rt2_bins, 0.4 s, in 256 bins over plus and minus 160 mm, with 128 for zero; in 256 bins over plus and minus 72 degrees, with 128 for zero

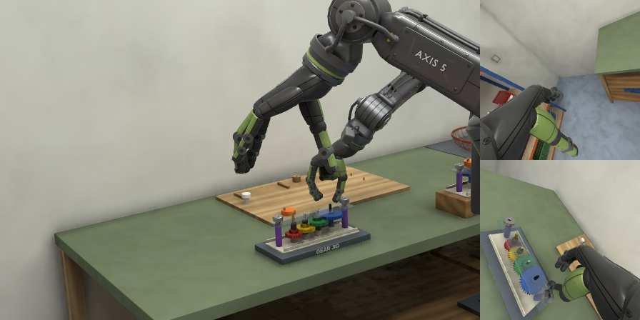R 438 -228 943, 1 0 -100, 99 -16 0, 30, tips 22 27 124, 24 72 126, 6 72 126, -10 40 66, -22 40 59. L 313 476 1224, 0 0 -100, -100 0 0, 96, tips 15 12 123, 21 -106 124, 4 -106 125, -13 -107 122, -28 -104 102. Base. Camera 7 1472 1517, 34 -90 -26, -94 -34 -6

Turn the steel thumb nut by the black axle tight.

0 109 134 128 128 128 128 170 124 126 127 128 128 128 128 128 128 128 128 128 128 128 128 127 127 129 128 128 128 0 128 128 128 128 128 128 128 128 128 128 128 128 128 128 128 128 128 128
